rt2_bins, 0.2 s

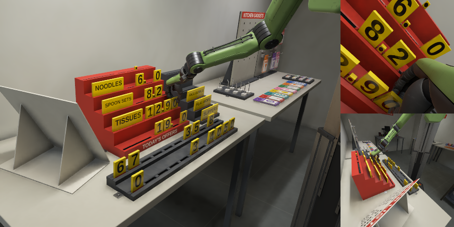R 341 -555 127, -15 -18 -97, 67 -74 3, 17, tips 14 31 124, 23 63 125, 6 62 125, -10 40 65. Base. Camera 574 618 526, -17 -92 -36, -99 15 7

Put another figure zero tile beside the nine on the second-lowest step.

0 128 128 137 126 126 128 207 128 128 128 128 128 128 128 128 128 128 128 128 128 128 128
